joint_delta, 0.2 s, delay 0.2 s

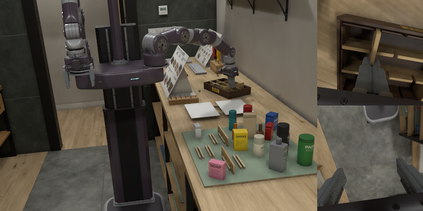R joints -5 -9 22 126 0 40 5, 305 -165 317, 0 0 -100, 0 100 0, 94. L joints 123 83 5 36 2 49 -14, -254 687 60, -4 11 -99, -94 -34 0, 5. Torso joints 857. Base. Camera 1732 36 705, -94 8 -34, 11 99 -7

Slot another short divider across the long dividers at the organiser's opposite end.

L501546484465501505499495 B500500500
